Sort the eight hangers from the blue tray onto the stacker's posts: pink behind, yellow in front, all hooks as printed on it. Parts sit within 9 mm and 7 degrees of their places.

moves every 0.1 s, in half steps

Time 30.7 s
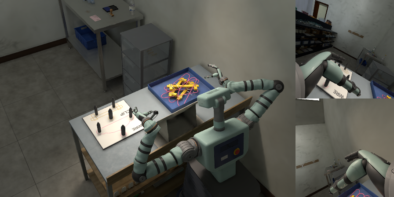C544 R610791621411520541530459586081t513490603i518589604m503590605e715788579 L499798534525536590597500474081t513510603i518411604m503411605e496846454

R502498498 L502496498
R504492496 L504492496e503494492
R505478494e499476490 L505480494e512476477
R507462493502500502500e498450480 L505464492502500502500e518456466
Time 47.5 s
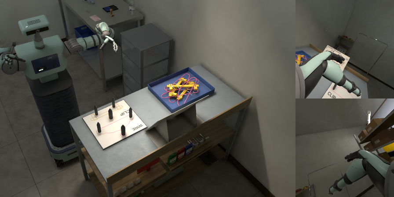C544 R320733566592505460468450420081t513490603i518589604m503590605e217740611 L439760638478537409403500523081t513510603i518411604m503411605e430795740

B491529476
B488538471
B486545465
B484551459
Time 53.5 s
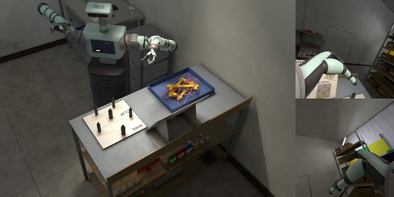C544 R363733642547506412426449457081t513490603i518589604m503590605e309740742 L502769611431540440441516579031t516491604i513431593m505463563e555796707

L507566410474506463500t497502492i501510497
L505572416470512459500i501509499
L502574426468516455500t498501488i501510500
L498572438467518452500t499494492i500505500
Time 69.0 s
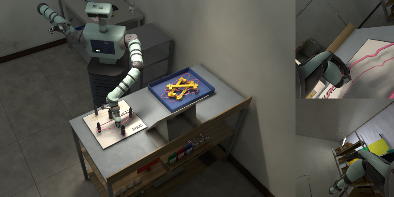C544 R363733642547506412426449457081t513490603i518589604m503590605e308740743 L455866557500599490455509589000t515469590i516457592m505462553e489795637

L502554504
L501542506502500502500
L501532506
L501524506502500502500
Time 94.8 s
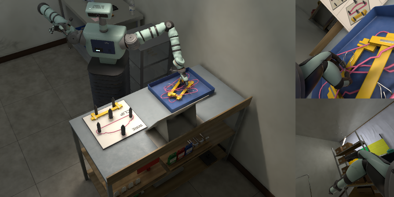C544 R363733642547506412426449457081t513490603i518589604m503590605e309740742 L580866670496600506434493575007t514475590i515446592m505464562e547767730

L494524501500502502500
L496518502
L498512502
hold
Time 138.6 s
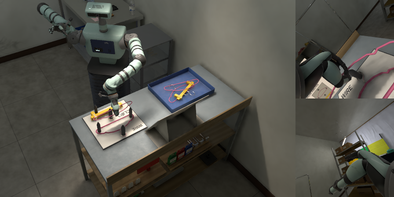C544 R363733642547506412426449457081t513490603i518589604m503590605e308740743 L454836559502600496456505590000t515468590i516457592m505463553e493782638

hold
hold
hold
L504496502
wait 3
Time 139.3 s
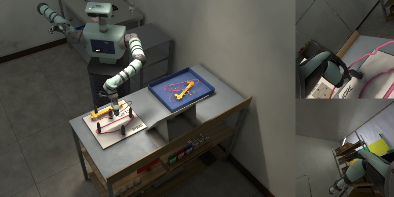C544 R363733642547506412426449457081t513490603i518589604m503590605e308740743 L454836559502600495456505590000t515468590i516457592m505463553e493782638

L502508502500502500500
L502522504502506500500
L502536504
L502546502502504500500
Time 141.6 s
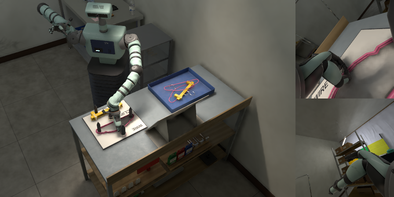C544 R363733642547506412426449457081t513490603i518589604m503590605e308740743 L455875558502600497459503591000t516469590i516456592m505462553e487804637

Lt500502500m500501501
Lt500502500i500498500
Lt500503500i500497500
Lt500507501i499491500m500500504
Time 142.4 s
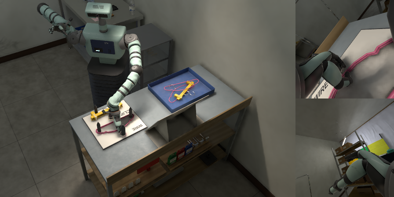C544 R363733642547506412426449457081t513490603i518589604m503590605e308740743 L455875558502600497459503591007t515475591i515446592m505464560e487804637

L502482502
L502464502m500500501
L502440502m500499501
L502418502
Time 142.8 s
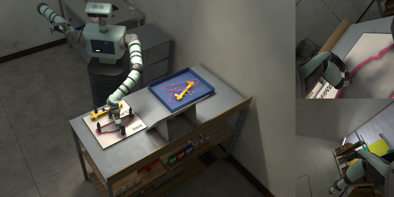C544 R363733642547506412426449457081t513490603i518589604m503590605e308740743 L455868558502600497459503591007t514475591i515446592m505464562e489799637

L504408504
L509408511
L530426525500502498500
L552448542502504498500
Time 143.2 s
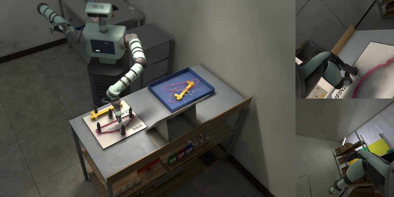C544 R363733642547506412426449457081t513490603i518589604m503590605e308740743 L458850561502600496460504592008t514475591i515446592m506463562e497787638

L574472560502506498500
L593490574502506498500
L603498579504506498500
L602500581504506498500
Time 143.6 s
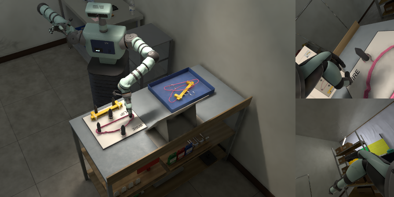C544 R363733642547506412426449457081t513490603i518589604m503590605e308740743 L477847575504600497465504593008t514475591i515446592m506463562e519780648

L598500580504508498500
L598500580504508496500
L600500581504506496500
L600500581504506498500
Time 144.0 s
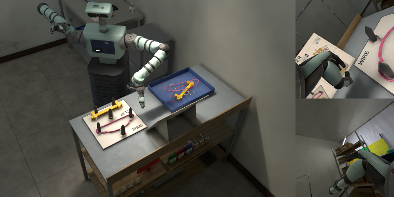C544 R363733642547506412426449457081t513490603i518589604m503590605e308740743 L499847592505600498470504595008t514475591i515446592m506463562e537776667

L600500581504508498500
L600500581502508496500
L598502580502506496500
L594504582502506498500
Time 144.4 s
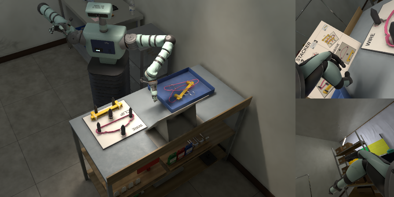C544 R363733642547506412426449457081t513490603i518589604m503590605e308740742 L522848609507600499475503597008t514475591i515446592m506463562e548772690

L590510586502506498500
L587516589502506498500
L585518589502506498500
L586518587502504498500
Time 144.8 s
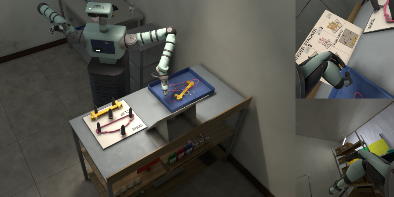C544 R363733642547506412426449457081t513490603i518589604m503590605e309740742 L542851628509600499480502598008t514475591i515446592m506463562e549766710

L585520589502504498500
L583520589500506498500e488484555
L583518589500506498500e490486543
L585520589502504498500
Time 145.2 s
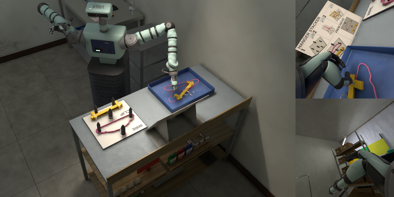C544 R363733642547506412426449457081t513490603i518589604m503590605e309740742 L561856647510599499485502599008t514475591i515446592m506463562e547762722

L582522585502504496500
L573526576500504496500
L555532556500504498500
L533538535
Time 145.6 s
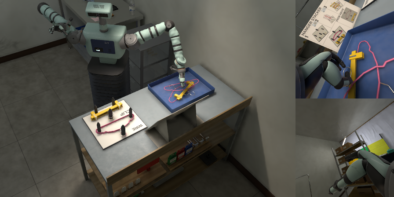C544 R363733642547506412426449457081t513490603i518589604m503590605e309740742 L578863663512599499488502599008t514475591i515446592m506463562e547763724

L514534518
L504524504
L498510500
hold
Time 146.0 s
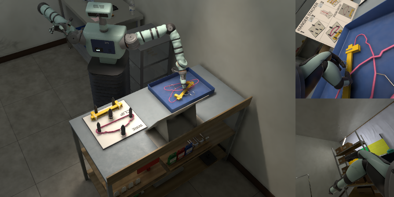C544 R363733642547506412426449457081t513490603i518589604m503590605e309740742 L580869664512599500488502599008t514475591i515446592m506463562e549768724

L498496502
hold
L500498502
L498504502
L496512500
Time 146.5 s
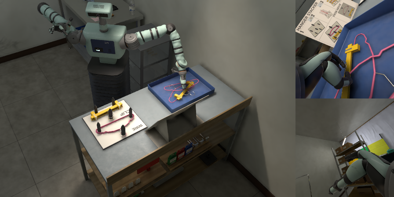C544 R363733642547506412426449457081t513490603i518589604m503590605e309740742 L580870665512599500488502599008t514475591i515446592m506463562e549769725

L496520500502500500500
L496522502502502502500e507506471
L498516502e504494458
L500510500e503496466
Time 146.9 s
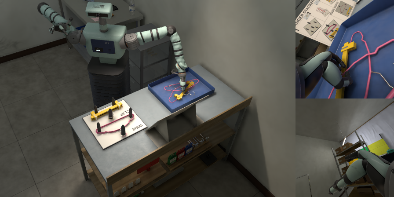C544 R363733642547506412426449457081t513490603i518589604m503590605e309740742 L579875665511599501489501599008t514475591i515446592m506463562e550771720

Le502498482
L500500502500498498500
Li500498501
hold
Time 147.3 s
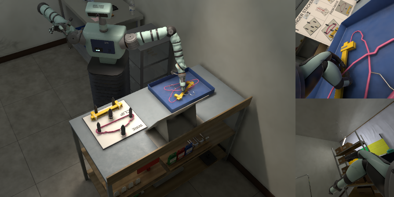C544 R363733642547506412426449457081t513490603i518589604m503590605e309740742 L579876664512599500488501599007t514475591i515447591m506463562e550771718

Lt500498500i500501501
Lt500496500i500504501
Lt500496500
Lt500496500i500504501
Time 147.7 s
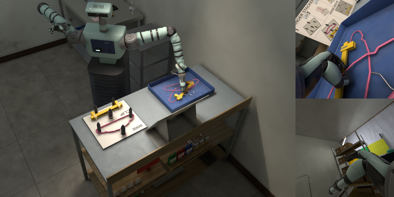C544 R363733642547506412426449457081t513490603i518589604m503590605e309740742 L579876664512599500488501599002t515472591i515451591m506463562e550771718

Li500504501
L500498504t500497500i500504501
Lt500497500i501505500
Lt500496500i500501500
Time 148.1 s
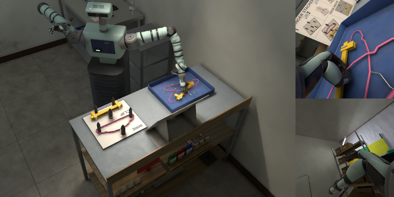C544 R363733642547506412426449457081t513490603i518589604m503590605e309740742 L579876664512599500488501599000t515468591i516455592m506463562e550771718

Lt500499499i500502499
Lt501497497i501504497m500500498
Lt501495496i501506496m500500497
Lt501496497i501505497
Lt500498499i501504499m500500497
Lt500497499i501504498
Lm500500497
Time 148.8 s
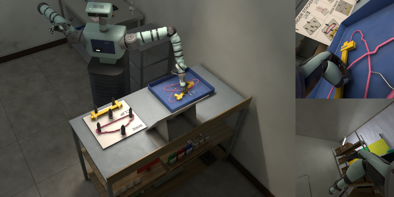C544 R363733642547506412426449457081t513490603i518589604m503590605e309740742 L579876664512599500488501599000t515468590i516456591m506463558e550771718

hold
hold
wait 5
L498494502
L498488502
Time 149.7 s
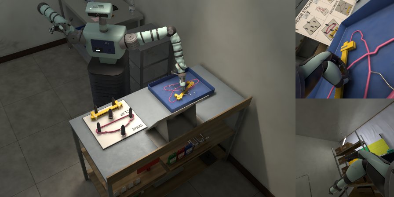C544 R363733642547506412426449457081t513490603i518589604m503590605e309740742 L579875665512599501488501599000t515468590i516456591m506463556e550771718

L500476500
L500464502
L498454502t501495498i501505497m500500498
L498444502
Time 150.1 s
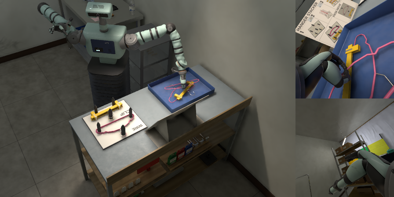C544 R363733642547506412426449457081t513490603i518589604m503590605e309740742 L580868665512599501488501599000t515468590i517456591m506463555e549765720

L498438502t501494497i501505497m500500498
L498438500m500499498
L498452500i500506497
L498468500
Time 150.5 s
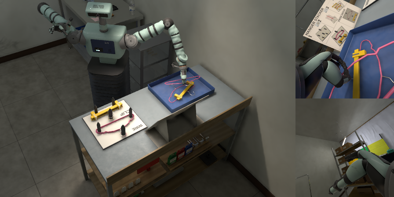C544 R363733642547506412426449457081t513490603i518589604m503590605e309740742 L579856664512599501488501599000t515468590i517456591m506462553e544756720

L500482502
hold
hold
hold
hold
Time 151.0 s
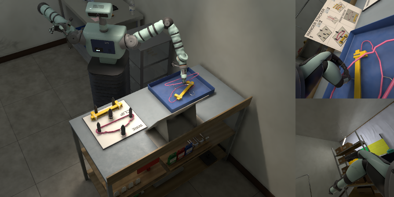C544 R363733642547506412426449457081t513490603i518589604m503590605e309740742 L579855665512599501488501599000t515468590i516456591m506462553e543754720

hold
L496496500
hold
hold
L498494502
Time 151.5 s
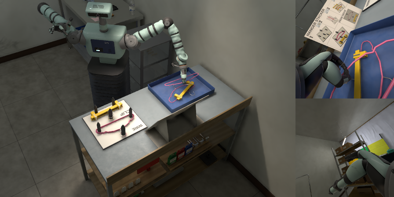C544 R363733642547506412426449457081t513490603i518589604m503590605e309740742 L579855664512599501488501599000t515468590i516456591m506462553e543754720

hold
L498496502
L494496497
L485492488
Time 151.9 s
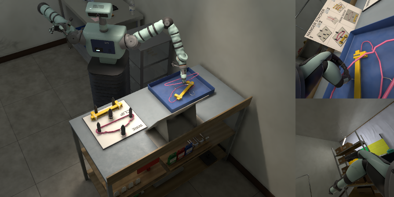C544 R363733642547506412426449457081t513490603i518589604m503590605e309740742 L579855664512599501488501599000t515468590i516456591m506462553e543754720

L473484473500498502500
L458478458500496502500
L444472442498496502500
L431466431498494504500
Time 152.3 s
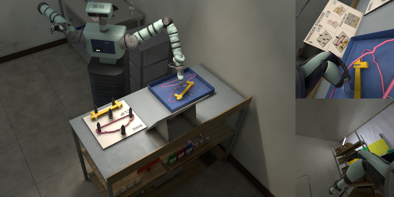C544 R363733642547506412426449457081t513490603i518589604m503590605e309740742 L570851655511599500486501599000t515468590i516456591m506462553e542752719

L425462424498494504500
L424462420498494502500
L424464420498494504500
L426464420498494504500
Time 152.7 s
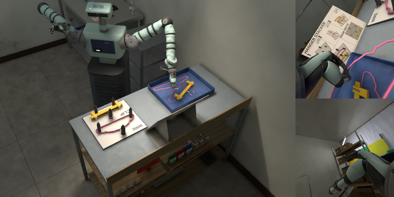C544 R363733642547506412426449457081t513490603i518589604m503590605e309740742 L553844637508600500481502598000t515468590i516456591m506462553e542751714

L424462420498494502500
L424464422498492502500
L421468424498494504500
L417476425496494504500
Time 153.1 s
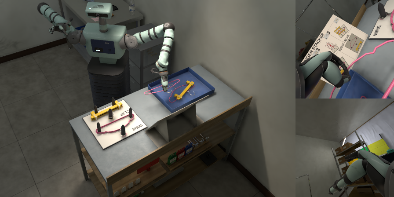C544 R363733642547506412426449457081t513490603i518589604m503590605e309740742 L536837619506600500475502597000t515468590i516456591m506462553e546759705

L413482429496494502500
L408490432498494502500t500496499i501504498
L406494434498494502500m500501502
L406496436498494502500
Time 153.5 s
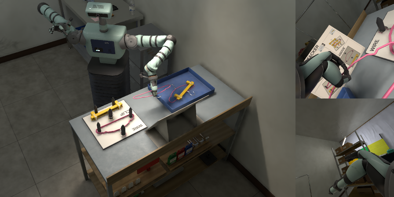C544 R363733642547506412426449457081t513490603i518589604m503590605e309740742 L516835604504600498471503596000t515468591i516456592m506462553e548777688

L406498436498494502500
L404498436496494502500e454554401
L404498438496494502500m500500502
L404498438498494502500
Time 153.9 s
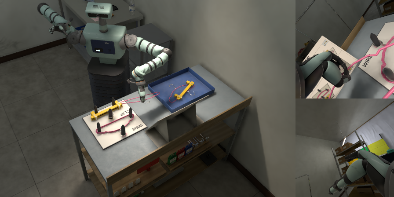C544 R363733642547506412426449457081t513490603i518589604m503590605e309740742 L494835589502600497466504594000t515468591i516456592m506463555e538790666

L406498438498494502500e422508414
L406500438496494502500e418482421
L412498439496496502500e415470431
L420498442498496502500e414472441
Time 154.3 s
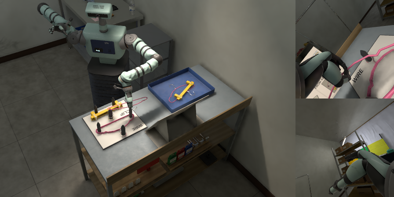C544 R363733642547506412426449457081t513490603i518589604m503590605e309740743 L473836575501600496462504592000t515468591i516456592m506463556e520789648

L429496447e415474451
L439500452e421482462
L452498459496500502500
L463498466
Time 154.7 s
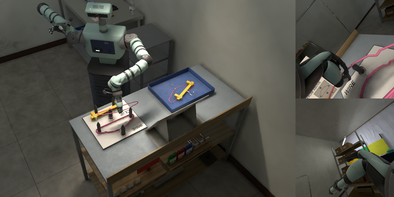C544 R363733642547506412426449457081t513490603i518589604m503590605e309740743 L458836564501600496461504592000t515468591i516456592m506463556e503785640

L474500475
L484500484
L493498491
L500498498e488498495
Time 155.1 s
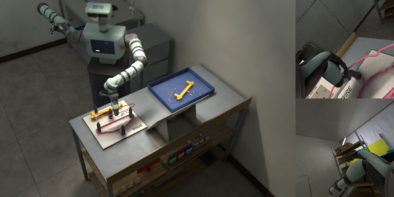C544 R363733642547506412426449457081t513490603i518589604m503590605e309740743 L453836560500600495461505592000t515468591i516456592m506463556e496786638

Le494494497
hold
hold
L502502502500494498500
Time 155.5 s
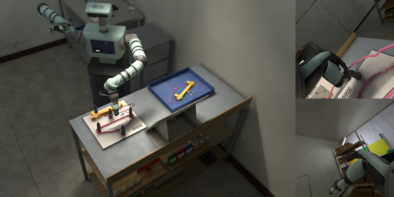C544 R363733642547506412426449457081t513490603i518589604m503590605e308740743 L453836559500600495461505592000t515468591i516456592m506463556e496785638

L502508502502488496500
L502516502505484494500
L504526502505484494500e463504490
L502536502502490496500e474512495
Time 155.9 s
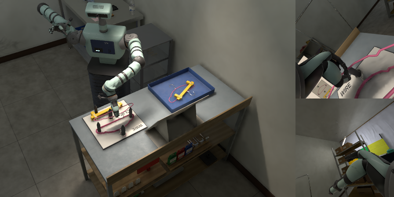C544 R363733642547506412426449457081t513490603i518589604m503590605e309740743 L454841560504600498451504587000t515468591i516456592m506463556e490785637

L502540502502496498500e482522496
L504536502
L502524502
L502510502
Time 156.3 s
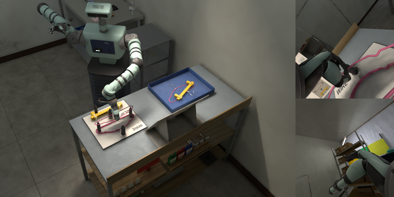C544 R363733642547506412426449457081t513490603i518589604m503590605e308740743 L454849559505600499450503586000t515468591i516456592m506463556e488789636

hold
L500496504
hold
L502498502
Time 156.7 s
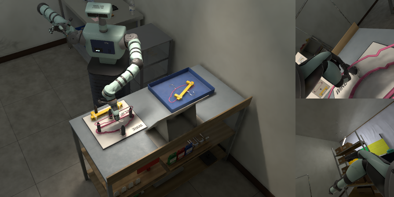C544 R363733642547506412426449457081t513490603i518589604m503590605e308740743 L454849560505600499450504586000t515468591i516456592m506463556e488789636

L504508500
L504520498
L505534494498498502500
L505546492e480524498
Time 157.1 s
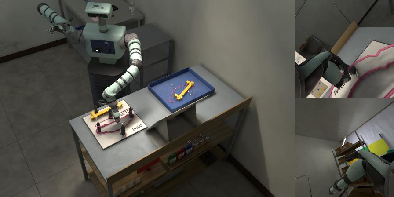C544 R363733642547506412426449457081t513490603i518589604m503590605e308740743 L454854559505600499449503586000t515468591i516456592m506463556e487793636

L507550495
L504552498
L504550502t502496498i501505496m500500499
L500542504t502495497i501506496m500500498
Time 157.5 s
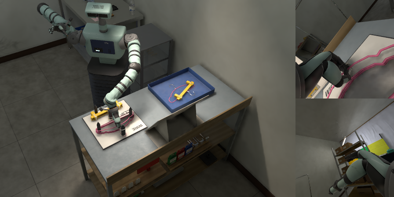C544 R363733642547506412426449457081t513490603i518589604m503590605e308740743 L455866558505600499449504586000t515468591i517456592m506463556e484799636

L499534506
L499526506
L501520506t501494497i500507495m500499498
L502512504
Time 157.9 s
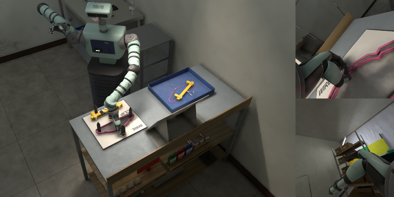C544 R363733642547506412426449457081t513490603i518589604m503590605e308740743 L455873558505600499449504586000t516468591i517456592m506463554e482803637

L502504504
hold
hold
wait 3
L504496502
